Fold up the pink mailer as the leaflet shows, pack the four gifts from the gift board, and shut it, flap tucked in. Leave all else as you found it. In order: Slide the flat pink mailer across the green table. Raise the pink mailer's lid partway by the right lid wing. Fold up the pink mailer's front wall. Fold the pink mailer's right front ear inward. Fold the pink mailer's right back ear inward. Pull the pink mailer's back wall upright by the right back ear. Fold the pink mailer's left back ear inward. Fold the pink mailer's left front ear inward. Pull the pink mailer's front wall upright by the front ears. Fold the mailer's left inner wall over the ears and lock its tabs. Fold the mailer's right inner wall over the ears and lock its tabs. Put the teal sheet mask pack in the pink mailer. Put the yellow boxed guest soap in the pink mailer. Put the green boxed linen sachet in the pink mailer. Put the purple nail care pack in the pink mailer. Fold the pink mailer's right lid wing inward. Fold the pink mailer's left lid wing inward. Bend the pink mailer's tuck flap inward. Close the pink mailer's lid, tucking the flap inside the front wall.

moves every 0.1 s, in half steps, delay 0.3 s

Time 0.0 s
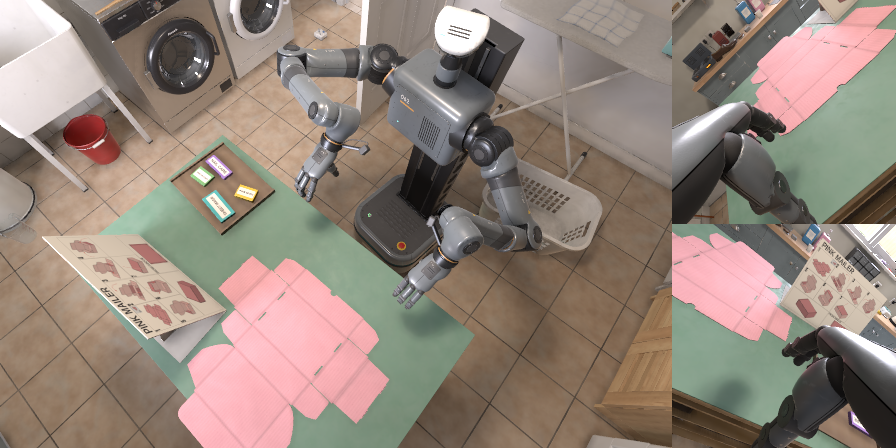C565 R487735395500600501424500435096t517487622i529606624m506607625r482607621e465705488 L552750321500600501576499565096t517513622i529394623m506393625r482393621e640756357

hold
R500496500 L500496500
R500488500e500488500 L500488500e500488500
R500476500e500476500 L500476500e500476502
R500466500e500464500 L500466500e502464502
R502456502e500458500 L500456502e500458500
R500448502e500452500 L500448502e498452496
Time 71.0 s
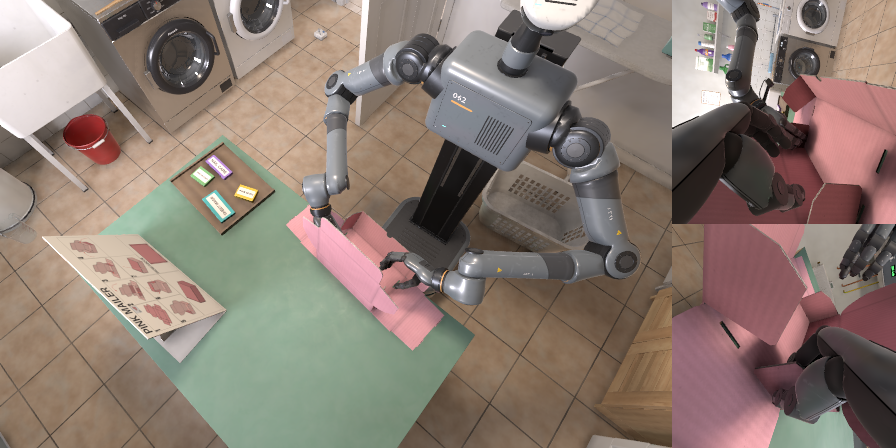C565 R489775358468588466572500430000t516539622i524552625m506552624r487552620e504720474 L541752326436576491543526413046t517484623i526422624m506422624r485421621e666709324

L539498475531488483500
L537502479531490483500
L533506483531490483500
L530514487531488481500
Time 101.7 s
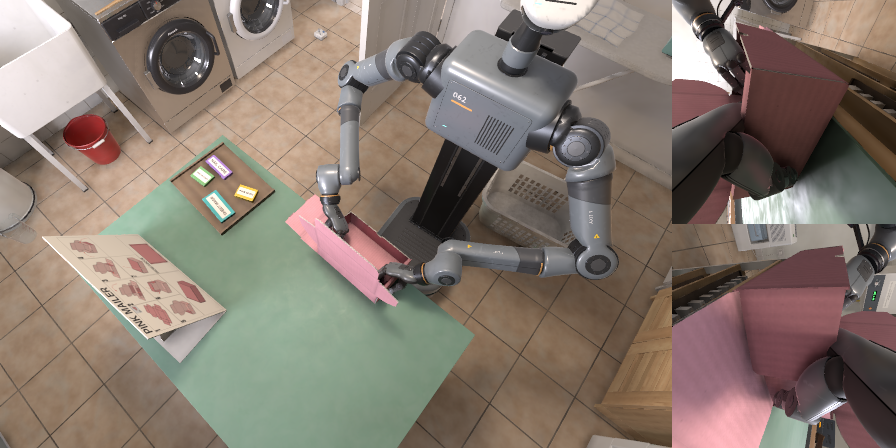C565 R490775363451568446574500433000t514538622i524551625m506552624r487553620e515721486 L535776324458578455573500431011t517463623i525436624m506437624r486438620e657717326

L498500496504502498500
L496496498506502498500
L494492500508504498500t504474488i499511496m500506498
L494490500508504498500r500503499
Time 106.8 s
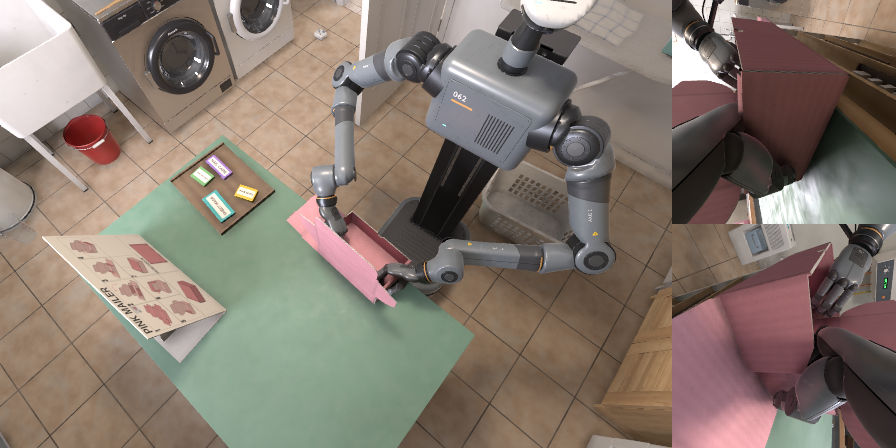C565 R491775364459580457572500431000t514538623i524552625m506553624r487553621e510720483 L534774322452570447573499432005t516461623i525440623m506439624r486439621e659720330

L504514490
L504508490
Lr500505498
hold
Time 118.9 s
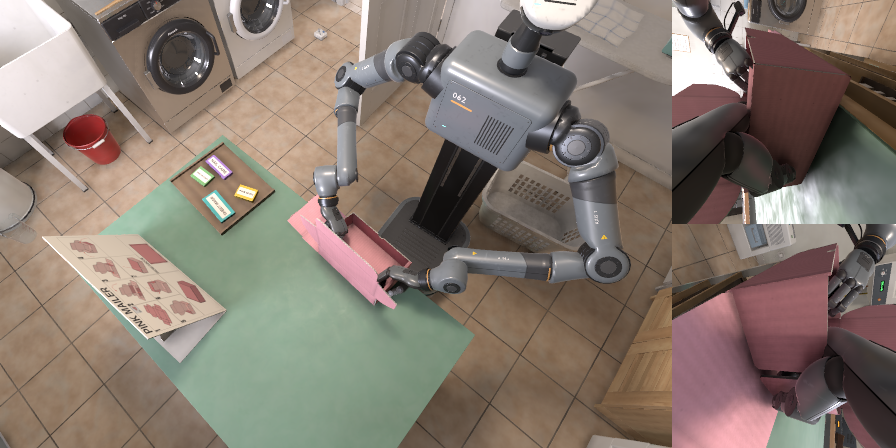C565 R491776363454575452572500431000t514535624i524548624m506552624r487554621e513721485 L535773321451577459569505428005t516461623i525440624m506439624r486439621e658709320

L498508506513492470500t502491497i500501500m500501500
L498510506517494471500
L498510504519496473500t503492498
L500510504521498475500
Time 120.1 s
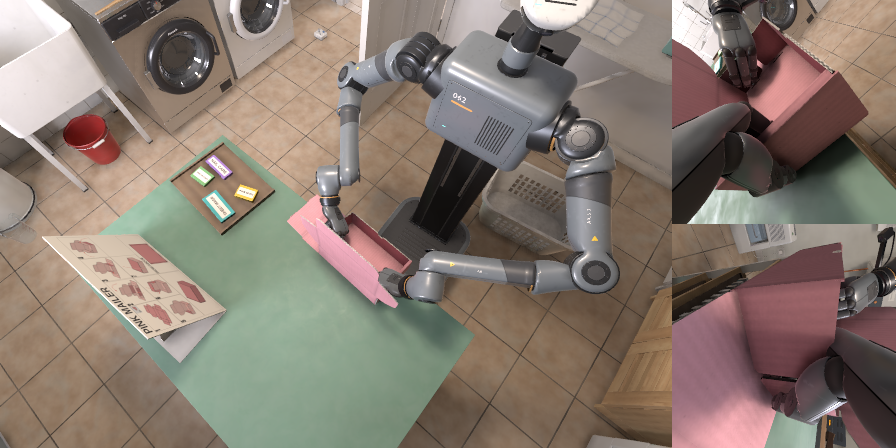C565 R491776363453573450572500431000t514534624i524548624m506552624r487554621e514722486 L537776323494598484573493432006t515462623i525439624m506439624r486439621e638696311

L498504502t505479491i499507497m500504498r500502499
L500504500t506470486i499513495m500508497r500503499
Lt506471486
L498502500504502504500
L500502498510502510500
L500502498512502512500
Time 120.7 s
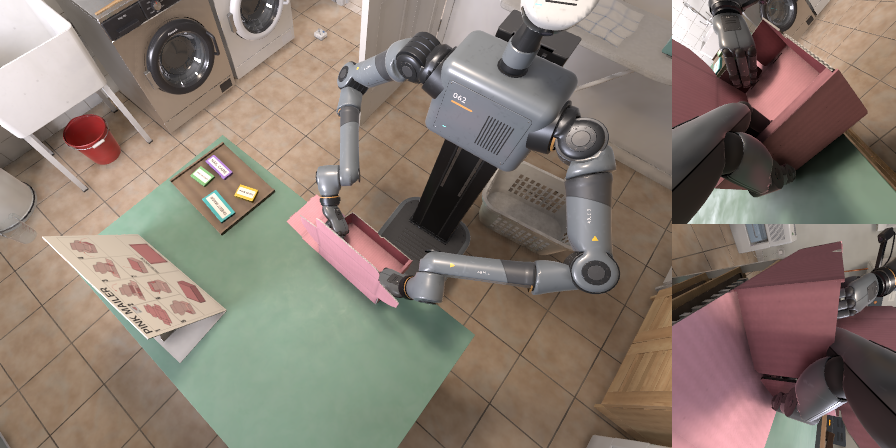C565 R491776363453573450572500431000t514534624i524548624m506552624r487554621e514722486 L537776323494598484573493432004t515460623i525440623m506439624r486439621e639696311

L500502498512504512500i499513495r500504499
L500502498512504512500
L498500498510502510500
L496500500500498500500
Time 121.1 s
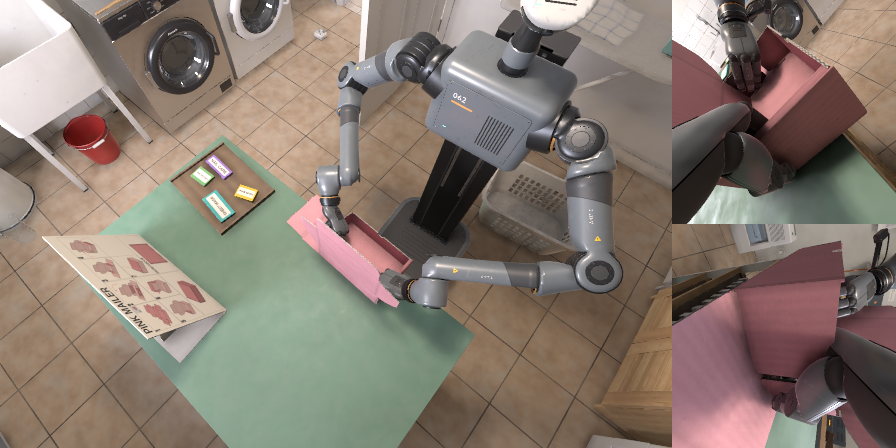C565 R491776363453573450572500431000t514534624i524548624m506552624r487554621e514722486 L537776323487599491572503430004t516459623i525440624m506439624r486439621e642698311

L494502502492496490500
L492502502487496484500
L492502502485496484500
L492502502483496485500
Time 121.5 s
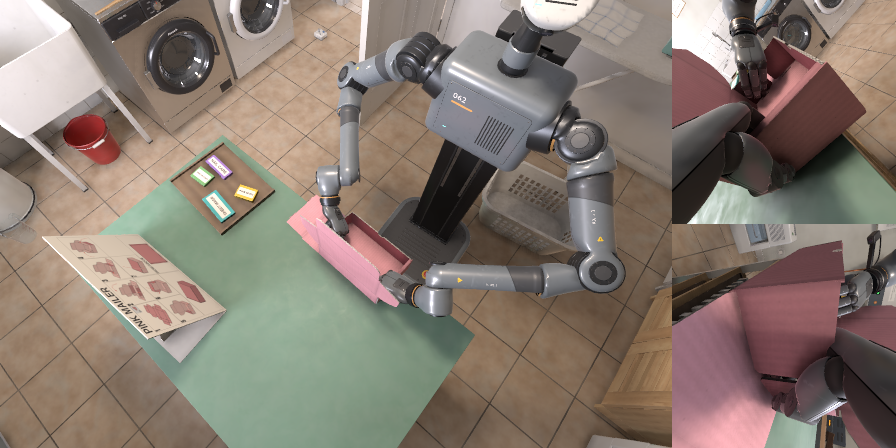C565 R491776363453573450572500431000t514534624i524548624m506552624r487554621e514722486 L537776323483598494571508430003t516459622i525439624m506439624r486438621e642698311

L494502502485496484500
L494502500492498490500
hold
hold
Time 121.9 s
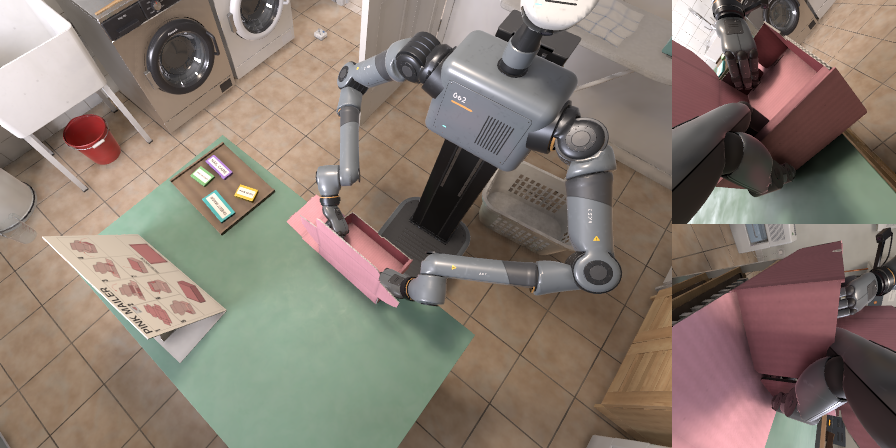C565 R491776363453573450572500431000t514534624i524548624m506552624r487554621e514722486 L537776323495598483573492432004t516460623i525440623m506439624r486439621e638696310

L496502498492500508500t506475488i499511496m500507497r500503499
L496500498487500518500t505481492i499507497m500505498r500502499
L496500498485500523500t504485495i500505499m500504499
L496500496483502523500t503488496i500503499m500503499r500502500
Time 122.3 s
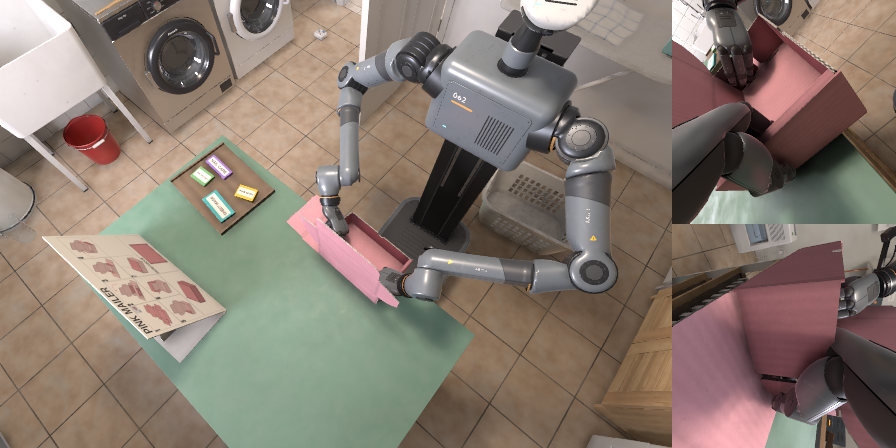C565 R491776363453573450572500431000t514534624i524548624m506552624r487554621e514722486 L537776323496598480573489432004t516460623i525440623m506439624r486439621e638696311

L496498494483502523500t503490497i500502500r500501500
L496498494483502525500t502492497
L496498494483504529500t502494498i500502500m500503499r500503499
L498498494483506531500t501494498r500503499
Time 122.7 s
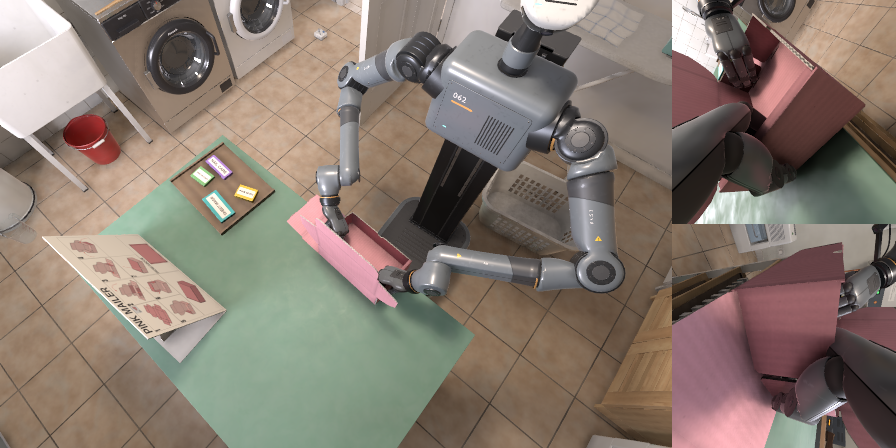C565 R491776363453573450572500431000t514534624i524548624m506552624r487554621e514722486 L536775323480593469573493432005t517460623i525439624m506438625r486438621e646700312

L498498494483508533500t500495499i500501500
L498496494483508531500
L498498494489504520500m500502499r500502499
Lt499495498
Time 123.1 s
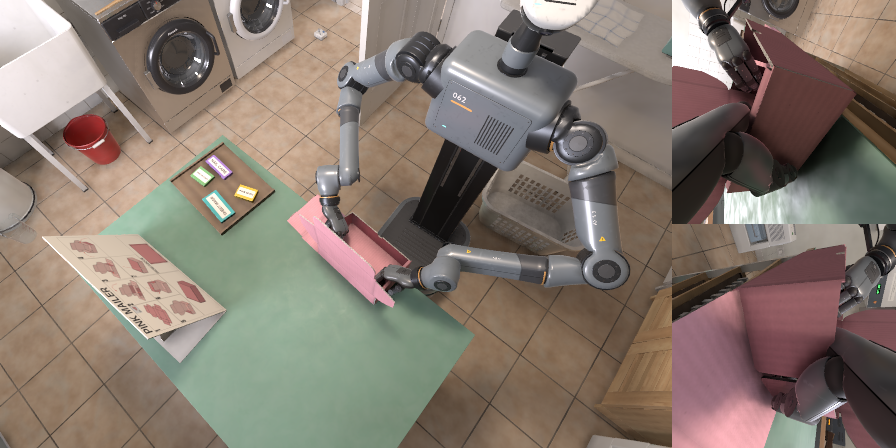C565 R491776363453572450572500431000t514534624i524548624m506552624r487553621e514722486 L535774322460582459572500430006t518461623i525439624m506438625r486438622e655707318

Li500501499
hold
R496520502t504512497r500499500 Lt499494498
R496514500504500498500i500497499 Lt499492497i500502499m500503498
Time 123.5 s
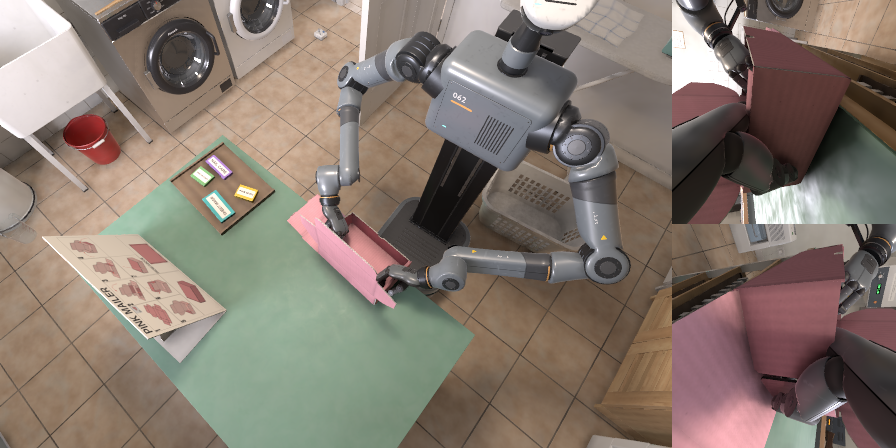C565 R491776363452572450572500431000t514534624i524548624m506552624r487553621e514722486 L535773322450574455570503428006t517461623i525438624m506438625r486438621e658710321

R494506498508500492500
R494498496512500490500r500498499
R494492494512500490500 Lm500503499
Rt503511497i500494498m500499499
R498498500
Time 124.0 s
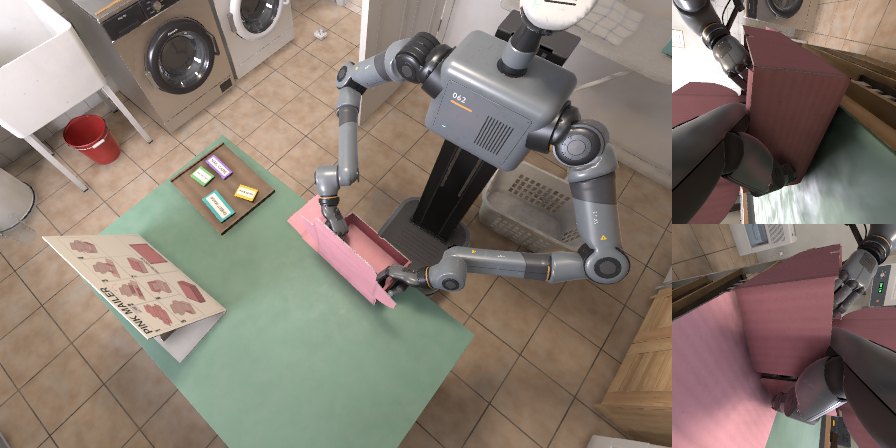C565 R490776363456576453572500431000t514535624i524549624m506552624r487554621e511720484 L535773321451575455570503429006t517461623i525439623m506438624r486438621e658710321

hold
hold
hold
hold
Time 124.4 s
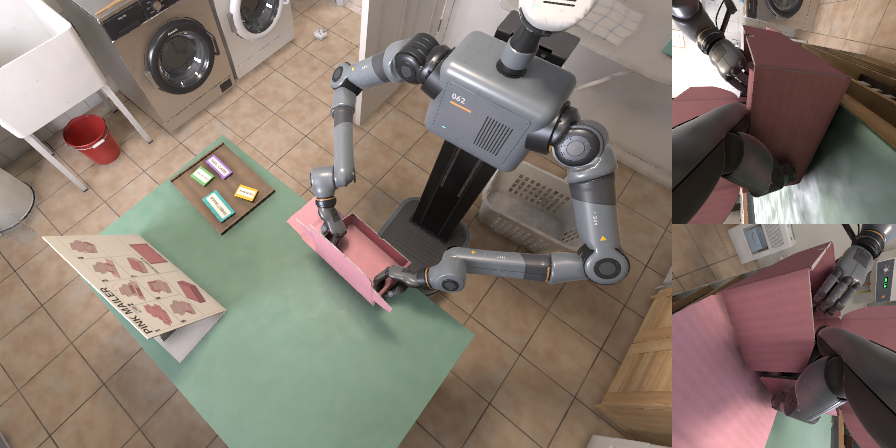C565 R490775362458580457572500431000t515535624i524549625m506553624r487554621e510719483 L535773321450574455570503428006t516461623i525439623m506438624r486438621e658710321

hold
L502500502
hold
Lt499493498
hold
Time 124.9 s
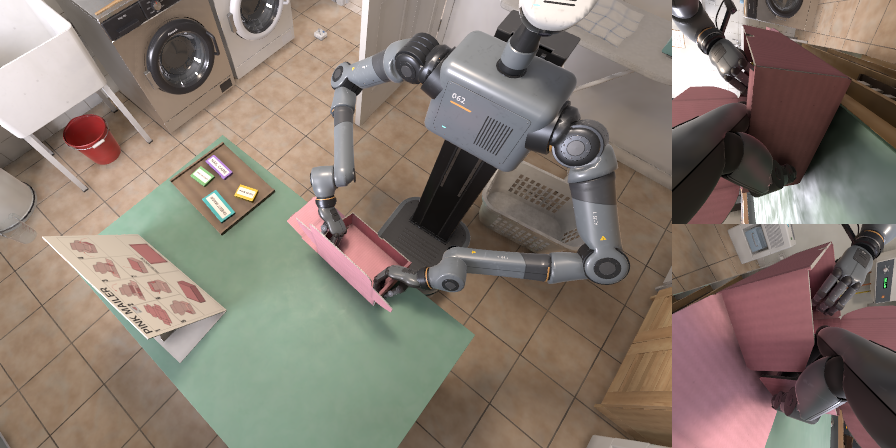C565 R490775363458580456572500431000t515535624i524549625m506553624r487554621e510719483 L535773321450574455570504428006t516461623i525439623m506438624r486438621e658710321

hold
L500506500498500504500t500491497i500503500
L502514498494500506500
L504520498492500506500
L504528496492502506500
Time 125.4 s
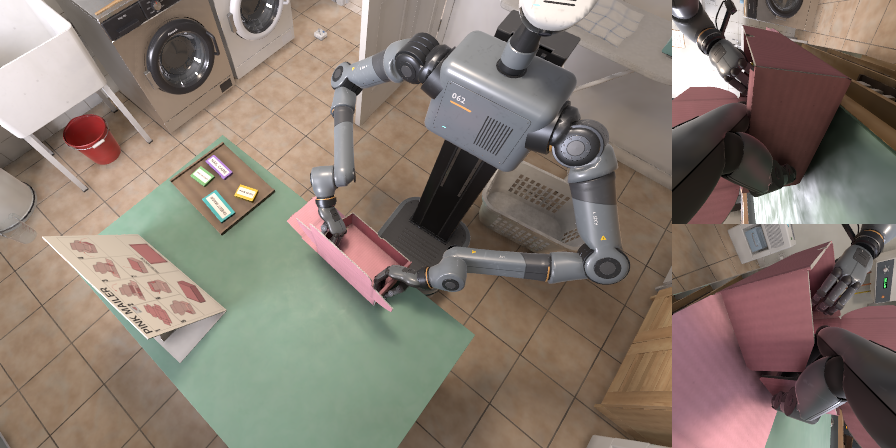C565 R490775363458580457572500431000t515535624i524549624m506553624r487554621e510719483 L534774321449573454570504429006t516461623i525439624m506438624r486438621e659711322

L506534494490502508500t502490497i500502499
Rt502510498m500499500 L508540494490502510500
L508542494490502508500
hold
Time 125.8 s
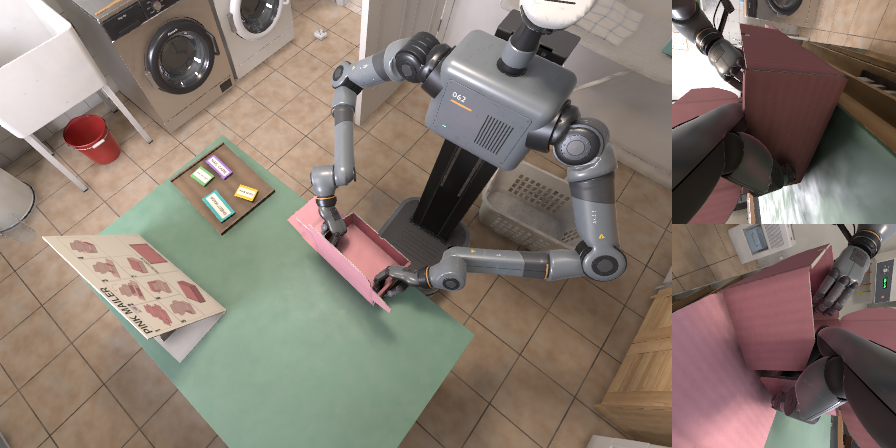C565 R490775363458580456572500431000t515535624i524549624m506553624r487554621e510719483 L534774321448571453570504428006t516461623i525439624m506439624r486438621e659713324

hold
R496500494t502508497i500495498r500498499 L506536494494500498500t502487495i500503499m500503499r500502499
Rt500503500i500498500m500499500r500499500 L504532494496498490500t504478491i499508497m500506498r500504499
R496498494t500499500i500501500m500501500r500501500 L500528496500498486500t506472486i499513495m500508496
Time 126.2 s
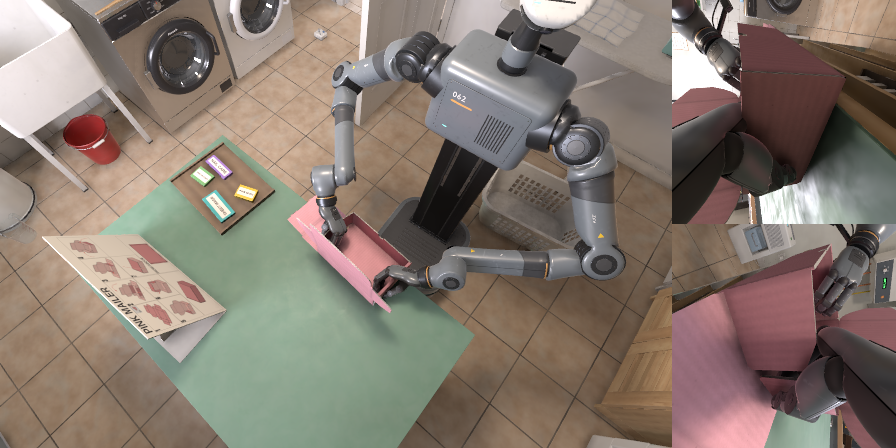C565 R490775363458580456572500431000t514535624i524549624m506553624r487554621e510719483 L534774321448571453570504429006t516461623i525439623m506439624r486438621e659714324

Rt500499500i500502501m500502500 L498524496501498484500r500504499
R498498496t500499500i500502501m500503500r500502500 L500522496500498488500t507473487m500508497r500504499
Rt500498499i500502500m500503500r500503500 Lt507473487
R498498498t501495500i501506500m500506500r499506500
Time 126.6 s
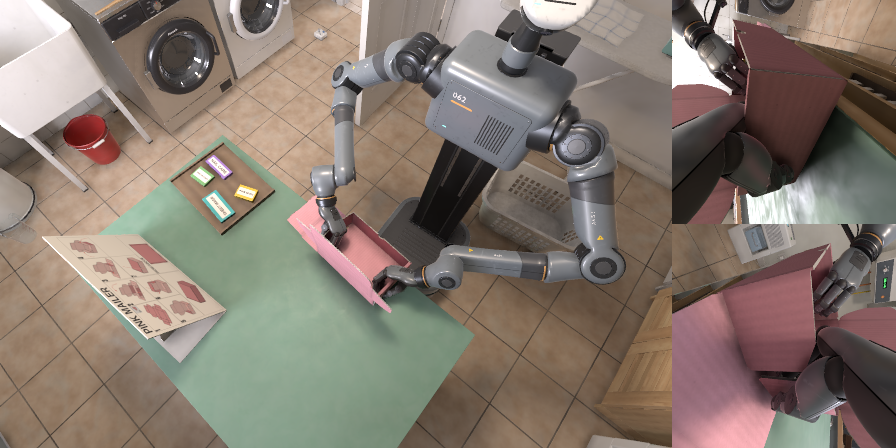C565 R490774363458580456572500431002t514533624i524550625m506553624r487555621e510719483 L534775321457577453571497430003t514459622i525439623m506439623r486439621e655710320

Rt502491499i501515500m500511500r499508499 L502522496
R498500496t502488499i502518500m500512500r499512500
R500496498t501485499i502524500m500513500r499515500
R508478506502502498500t501489500i501515500m500514501r499511500e508500512
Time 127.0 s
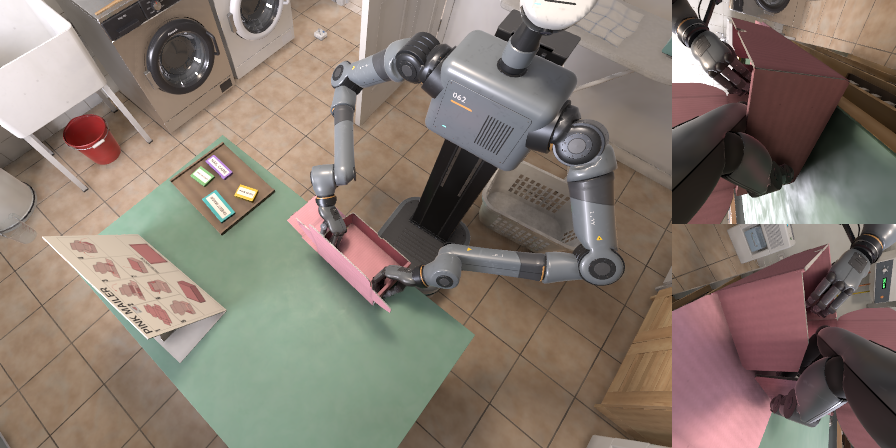C565 R490774363458580456572500431013t515529624i524556625m506560624r486560621e509719483 L534775321458577452571496430004t514459622i525439623m506439624r486439621e655710320

R517458517504504496500t501495500r499510500
R521440531504506492500m500506500
R517432541502506486500r500503500
R506444552501502478500e492440550
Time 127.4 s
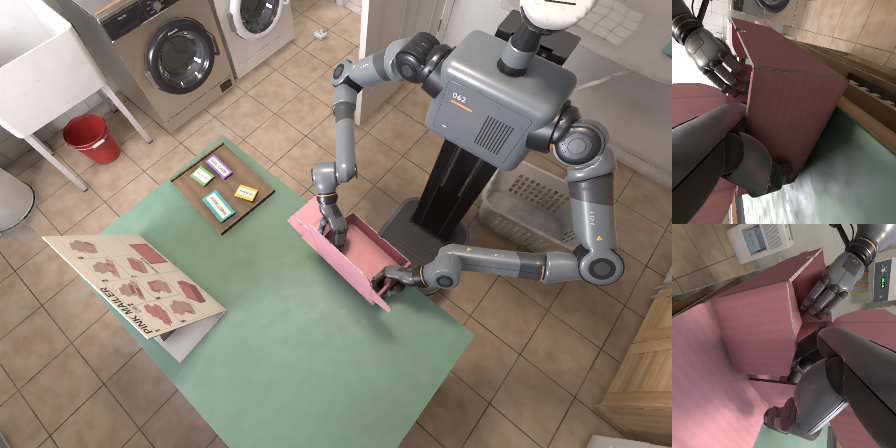C565 R493767366459581458571500429046t517515623i526578625m506577625r485576621e511718486 L534775321458577452571496430004t514459622i525439623m506439624r486439621e655710320

R492460556501498470500e488432548
R482472555499496464500e493440538
R478478553497494464500e505462530
R476486553497494464500e515488522
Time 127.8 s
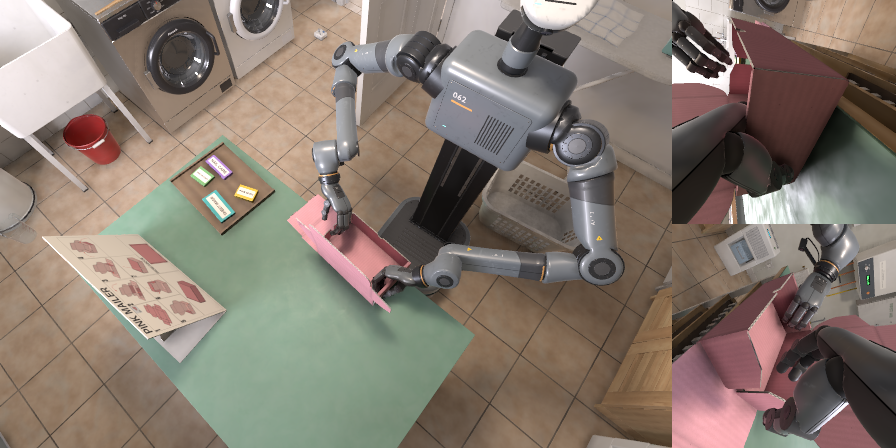C565 R495756376470586459569490429046t517516623i526578625m506578624r485578621e510706497 L534775321458577452571496430004t514459622i525439623m506439624r486439621e655710320

R476494553499494464500e520508513
R474508553499494464500e520520503
R470522553497494464500e514524496
R468538553497494462500
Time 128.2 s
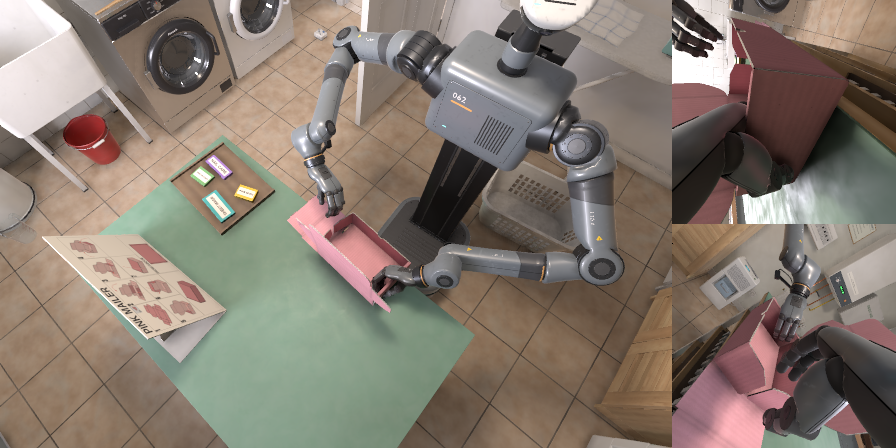C565 R492752390498590457567469432046t517516623i526578625m506578624r485578621e512703502 L534775321458577452571496430004t514459622i525439623m506439624r486439621e655710320

R466548553499494462500
R466554553499494464500
R468552551499496466500
R473546545499496470500
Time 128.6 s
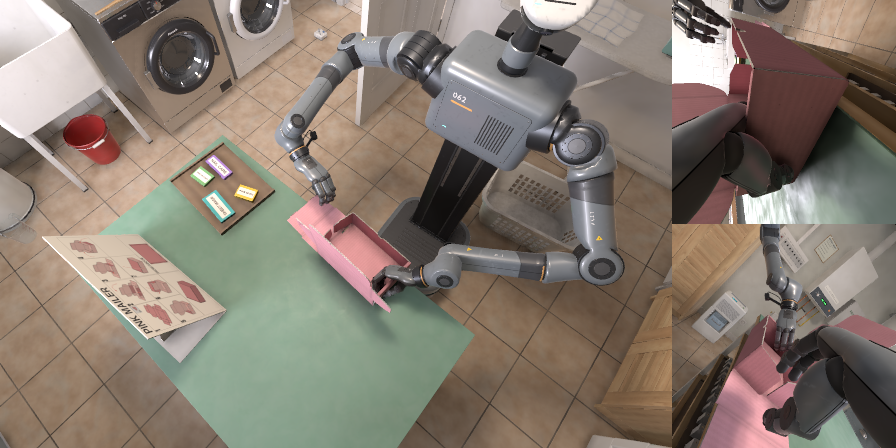C565 R487759400521587455560453435046t517516623i526578625m506578624r485578621e515709499 L534775321458577452571496430004t514459622i525439623m506439624r486439621e655710320

R479538535499496476500
R487522516500498486500
R494508502
hold
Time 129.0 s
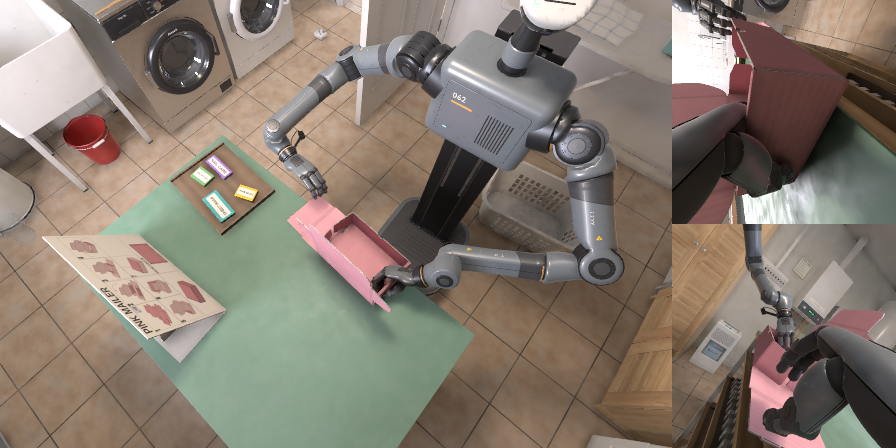C565 R482768411540580455550439438046t517516623i526578625m506578624r485578621e513714493 L534775321458577452571496430004t514459622i525439623m506439624r486439621e655710320

R498502498
hold
hold
hold
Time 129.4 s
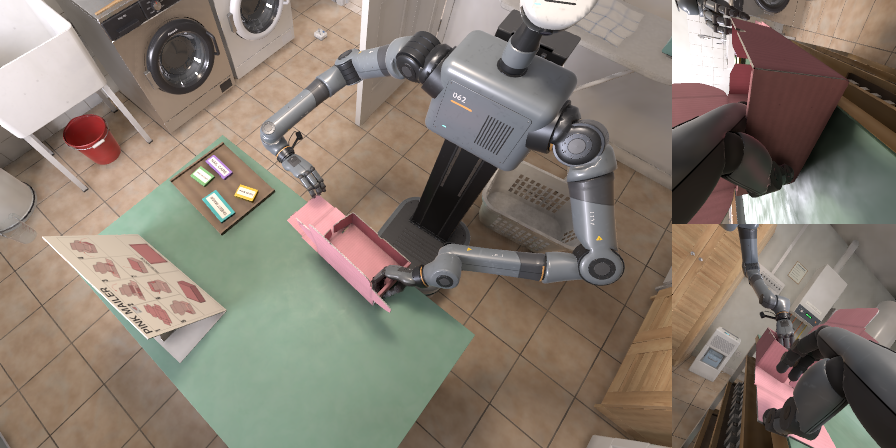C565 R481768412542579455549438438046t517516623i526578625m506578624r485578621e512715492 L534775321458577452571496430004t514459622i525439623m506439624r486439621e655710320

R498500498
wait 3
R498474492 L502524496
R497446484e495476518 L502528496
R503428474e491468520
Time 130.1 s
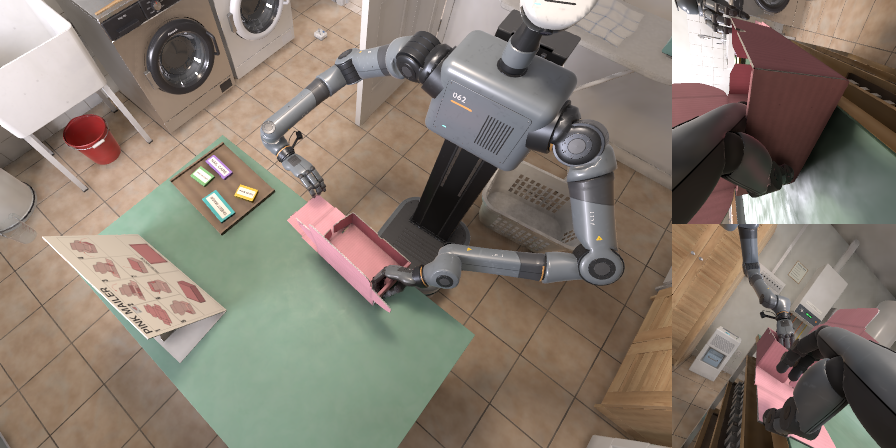C565 R481768412542579455549439438046t517516623i526578625m506578624r485578621e512714492 L534775321458577452571496430004t514459622i525439623m506439624r486439621e655710320

R511424460502500502500
R526446435506500504500
R539476417508502504500
R547490406508502506500
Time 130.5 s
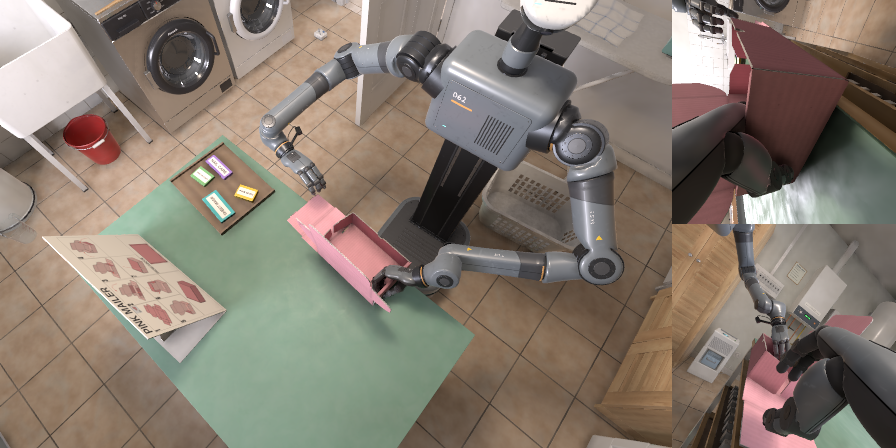C565 R483754407541580456550440438046t517516623i526578625m506578624r485578621e511709496 L534775321457577452571496430003t514459622i525440623m506439624r486439621e655711320

R547494406510502506500e477498479
R545500410510502506500e473498473
R541510419506502506500e479506469
R528532445504500504500
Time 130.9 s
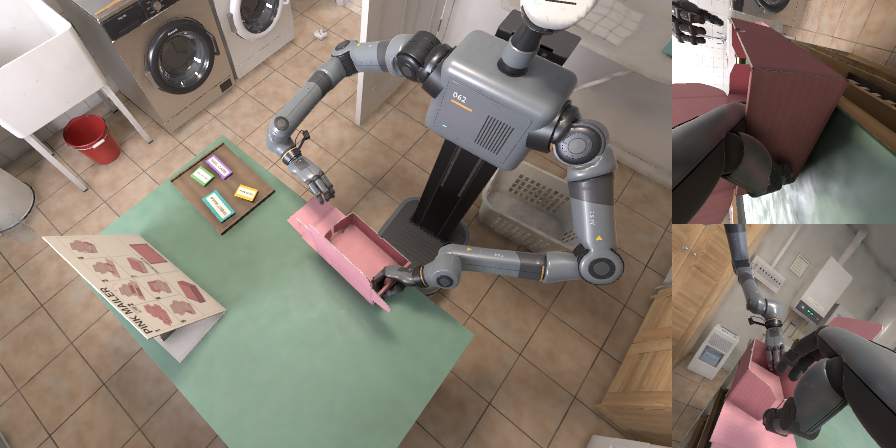C565 R492750391538584460551445434046t517516623i526578625m506578624r485578621e507708493 L534775321457577452571496430003t514459622i525440623m506439624r486439621e655711320

R515550469
R509554476504504498500
R511546468508508494500
R517530457514510488500
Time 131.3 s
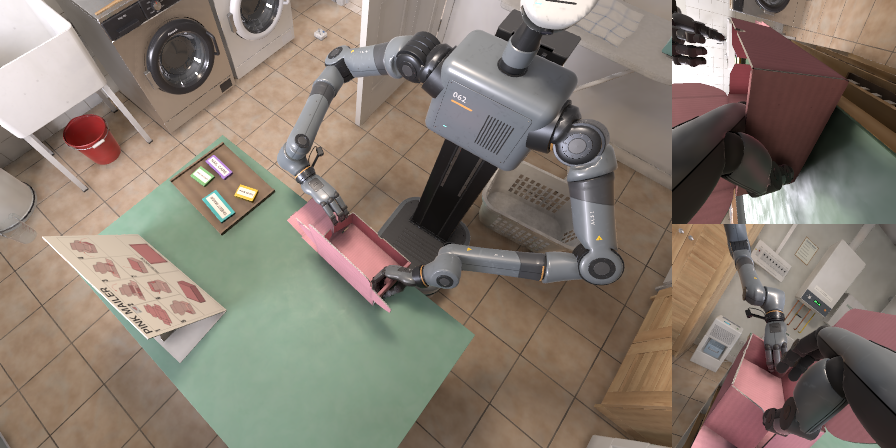C565 R500754378535587465553450431046t517516623i526578625m506578624r485578621e505711487 L534775321457577452571496430003t514459622i525440623m506439624r486439621e655711320

R520514451517514481500
R523506457521516479500
R523506465525516479500
R525506473525516479500
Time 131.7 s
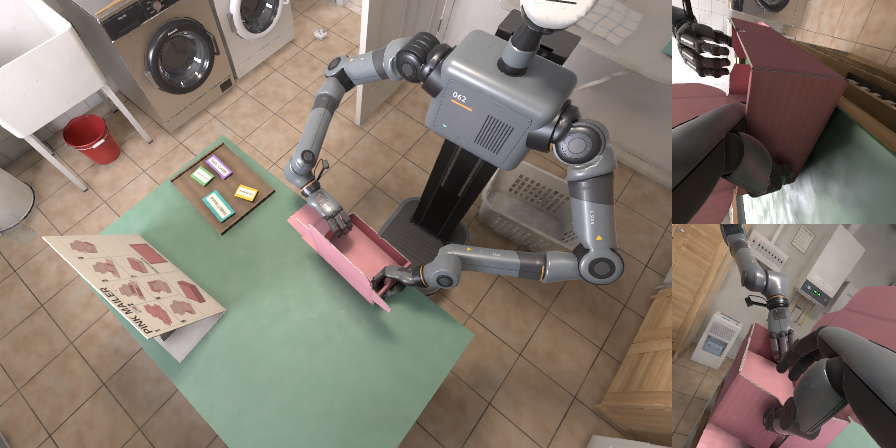C565 R504762371539586469545452424046t517516623i526578625m506578624r485578621e504715481 L534775321457577452571496430003t514459622i525440623m506439624r486439621e655711320

R525506479525516479500
R530506485525516479500e488490494
R532508493525514479500e488488498
R532510501523512481500e492488504
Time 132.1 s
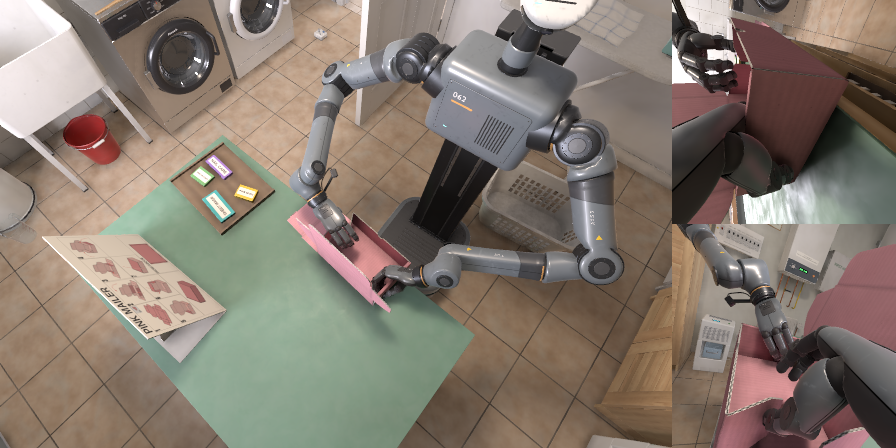C565 R510763365550584479528462412046t517515623i526578625m506578624r485578621e501714477 L534775321457577452571496430003t514459622i525440623m506439624r486439621e655711320

R530504505521510483500t500500501
R512480496512506490500
R486454486t501500501
R462442497494496504500
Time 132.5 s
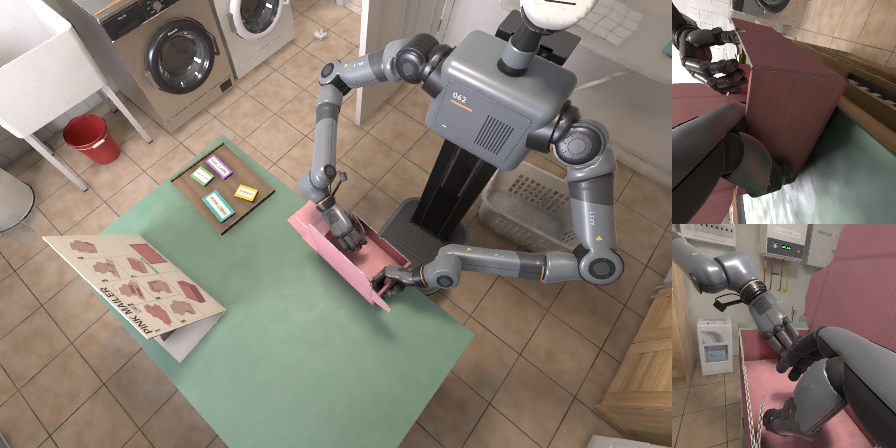C565 R518764365560579489514476404046t516516623i526578625m506578624r485578621e499712477 L534775321457577452571496430003t513459622i525440623m506439624r486439621e655711320

R449444518484492511500
R441462540479488517500
R442482554475486517500t500500499
R442492560473486517500
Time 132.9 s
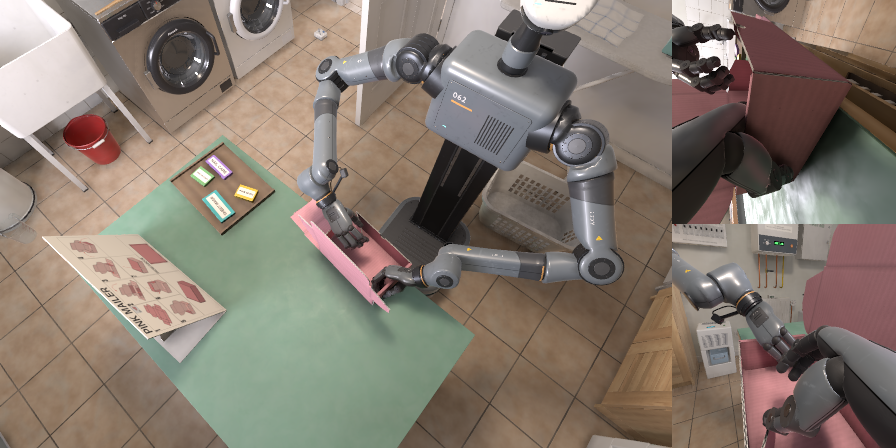C565 R514754365560579489514475404046t517516624i526578625m506578624r485578621e497707479 L534775321457577452571496430003t513459622i525440623m506439624r486439621e655711320

R442494560473486519500
R442496560475486519500
R442498562475486519500e523500527
R444510570474486515500e525504525
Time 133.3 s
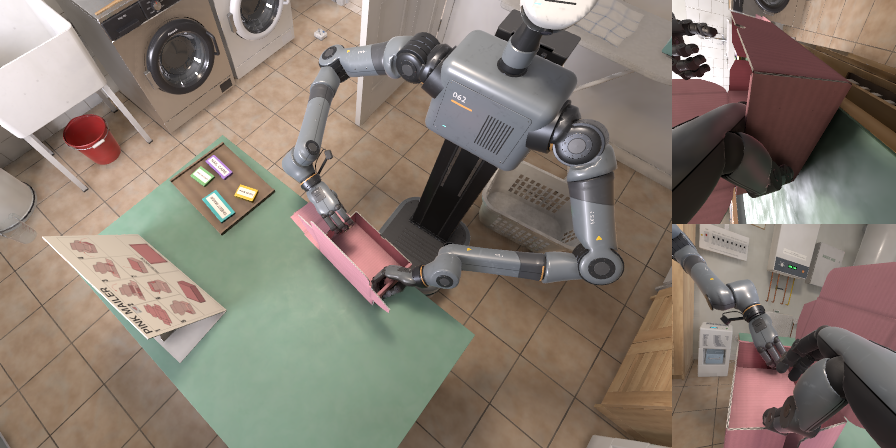C565 R502749377550584478528460412046t517516623i526578625m506578624r485578621e502706489 L534775321457577452571496430003t513459622i525440623m506439624r486439621e655711320

R447526578474486511500e527514519
R455544582478488507500e528520513
R461558579480490505500e524522505
R468566573484490503500
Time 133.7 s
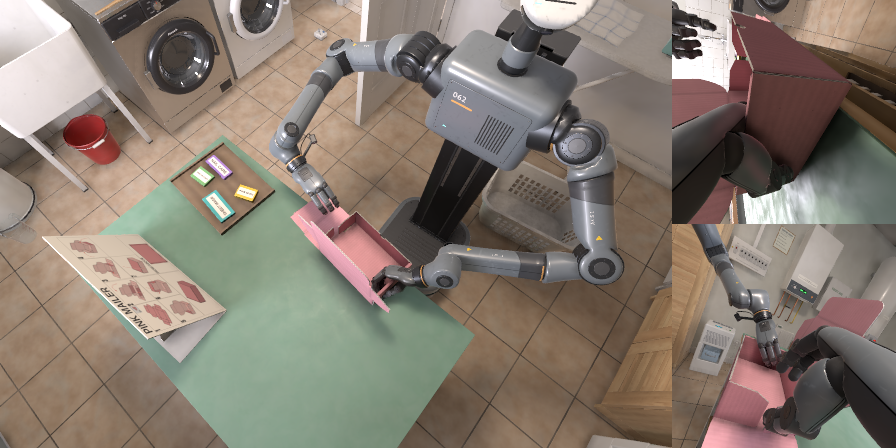C565 R491749391542584466542449425046t517516623i526578625m506578624r485578621e508707494 L534775321457577452571496430003t513459622i525440623m506439624r486439621e655711320

R472566563488492500500
R479562539494496500500
R489554516498498500500
R494534502
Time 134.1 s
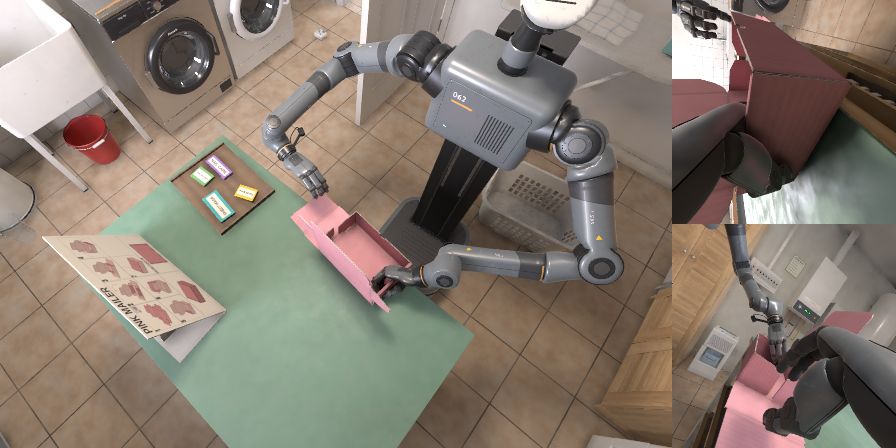C565 R482761410542579456549439437046t517516623i526578625m506578624r485578621e512712494 L534775321457577452571496430003t513459622i525440623m506439624r486439621e655711320

hold
hold
hold
R502528496498502496500
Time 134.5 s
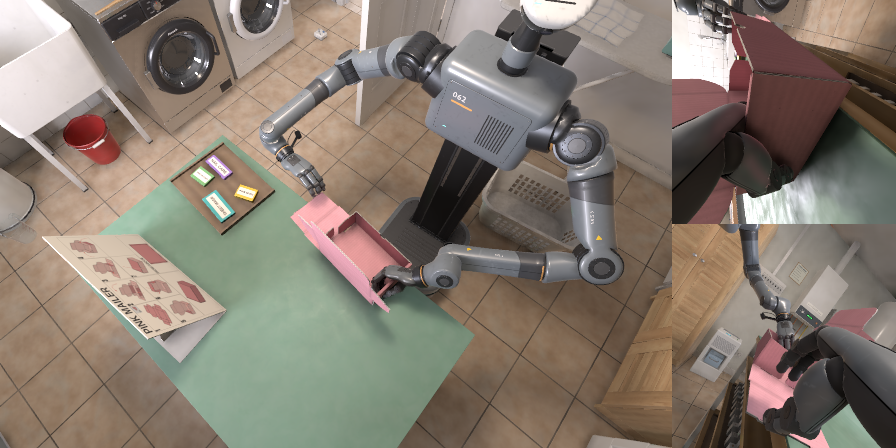C565 R481768412542579455550438439046t517516623i526578625m506578624r485578621e512715491 L534775321457577452571496430003t513459622i525440623m506439624r486439621e655711320

R510552494496504494500 L502528496
R518554487496506494500
R519540479496504496500
R519512473
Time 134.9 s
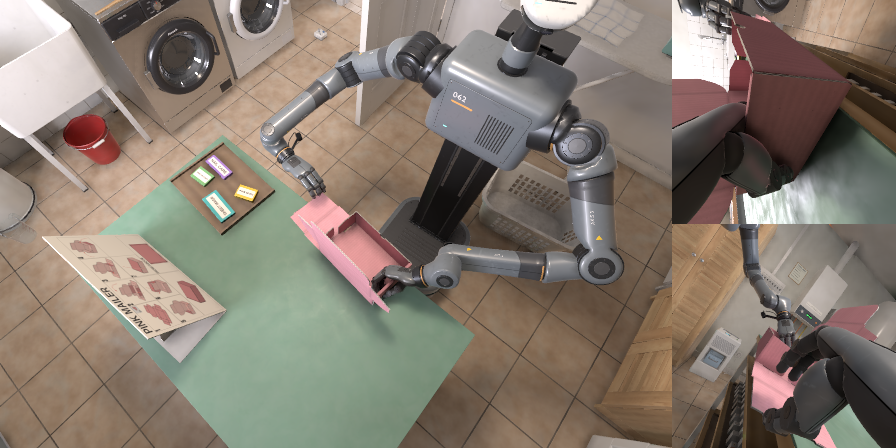C565 R482773412543577453547436439046t517516623i526578625m506578624r485578621e513718489 L534775321457577452571496430003t513460622i525440623m506439624r486439621e655711320

R517484473502502502500e505492516
R513456480504502504500e503476532
R507434484506500506500e499466540
R511416478512500510500
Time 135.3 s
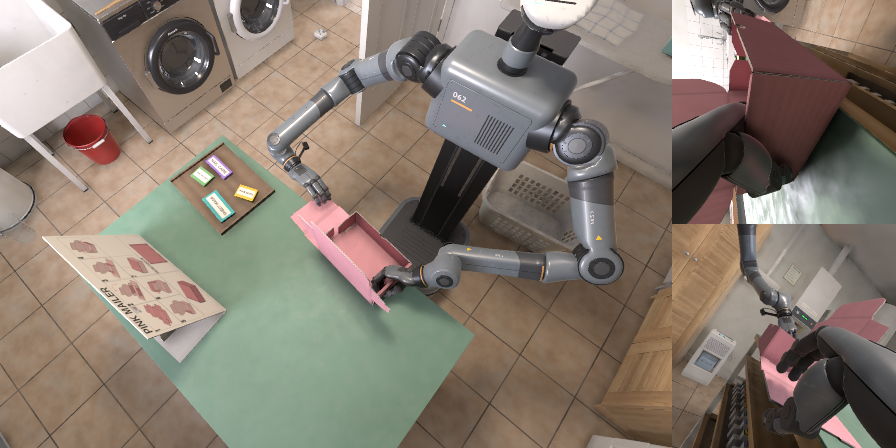C565 R487775407543576452546436439046t517516623i526578625m506578624r485578621e516720489 L534775321457577452571496430003t513460622i525440623m506439624r486439621e655711320

R521406467516500513500
R533408455519500515500
R540420445516500513500
R546434436514500512500e472454505
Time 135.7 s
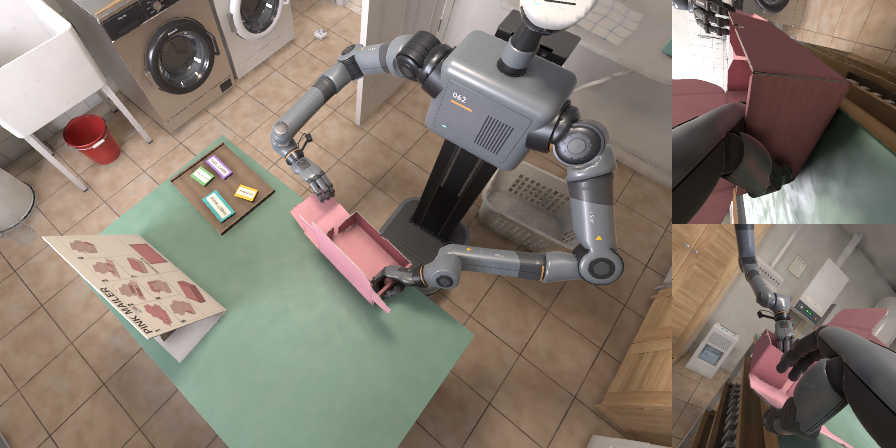C565 R491759403537583458550444434047t517515623i526578625m506578624r485578621e515710498 L534775321457577452571496430004t513460622i525440623m506439624r486439621e655711320

R548448434512500512500e466458495
R548462436510500510500t500502500e466468487
R538470445508500508500e469480483
R505482480t500502500e486486494
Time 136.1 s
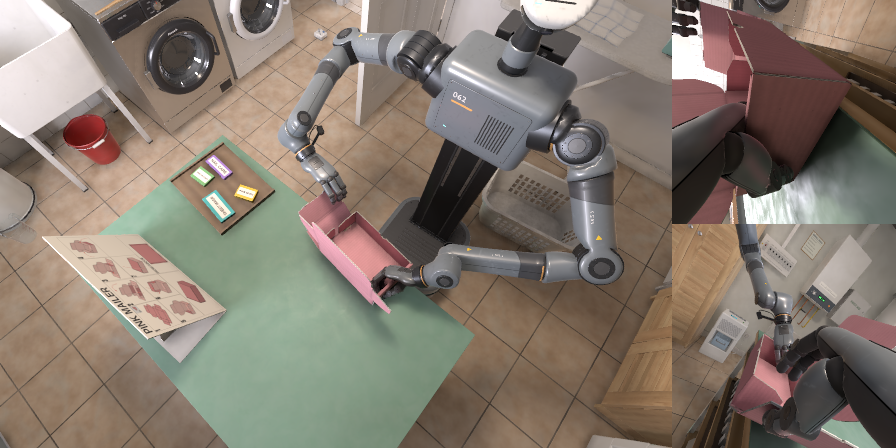C565 R501744391528591469555458428047t517514623i526578625m506578624r485578621e509700500 L534775321457577452571496430004t513460622i525440623m506439624r486439621e655711320

R469494519t500502501e506494510
R443504544t500502501e519500519
R432510552496500500500e519504515
R426520548494498502500t500502500
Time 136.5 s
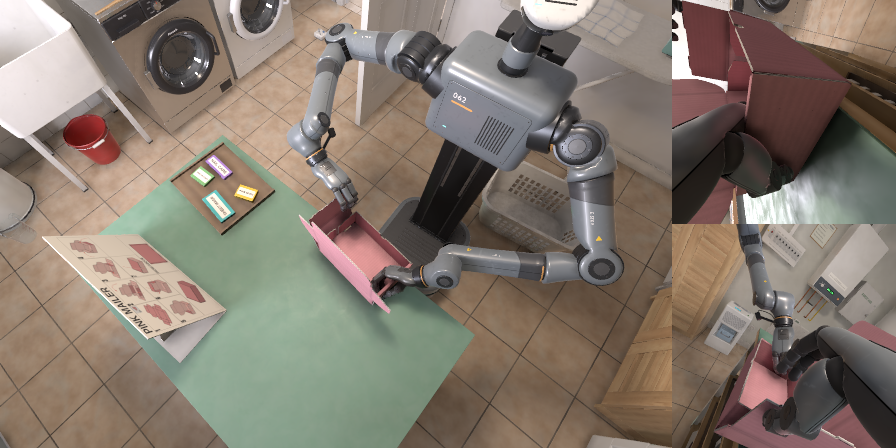C565 R504740388524593472557463426047t517515624i526578625m506578624r485578621e505696499 L534775321457577452571496430003t513460622i525440623m506439624r486439621e655711320

R423532543492496504500
R423544537490494504500t500499499
R425550534490494504500
R429550530490494506500
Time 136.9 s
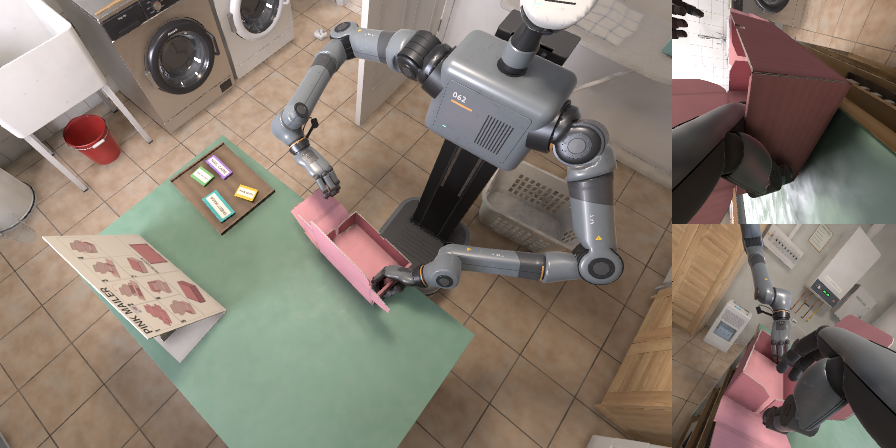C565 R489743398523592468558461429045t517517624i526578625m506578624r485578621e509699501 L534775321457577452571496430003t513460622i525440623m506439624r486439621e655711320

R435546526490494506500e489518476
R447538520492496504500
R458528513494498504500
R476518507
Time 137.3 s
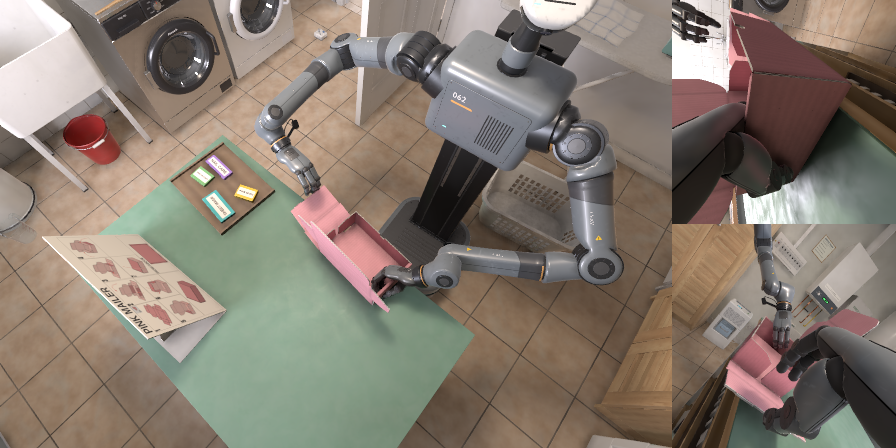C565 R472754406521589460563457436046t517516623i526578625m506578624r485578621e508705496 L534775321457577452571496430003t513460622i525440623m506439624r486439621e655711320

hold
hold
hold
R484528501t500505500i500495499m500495500r500495500
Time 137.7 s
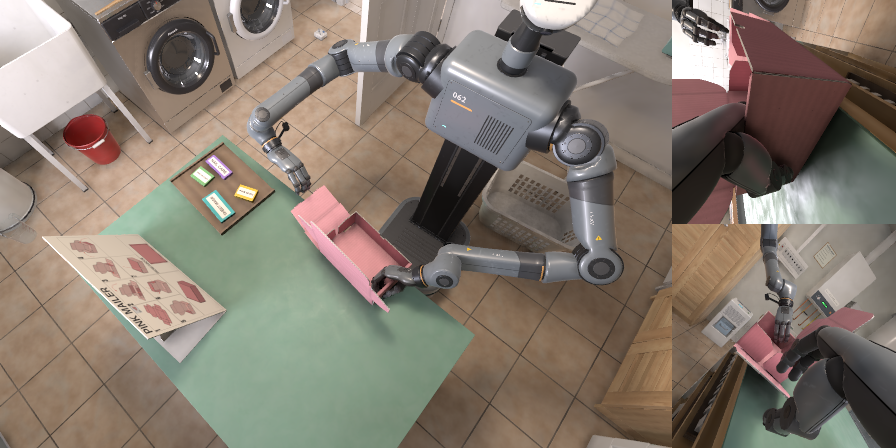C565 R468756408520589458564456437046t517516623i526578625m506578624r485578621e507707493 L534775321457577452571496430003t513460622i525440623m506439624r486439621e655711320

R472554503
R482564491
R501558478t500506500i500496500m500499500
R519522465t500501500i500500501m500499500
R529480459t500504500i500498500m500498500e500494508
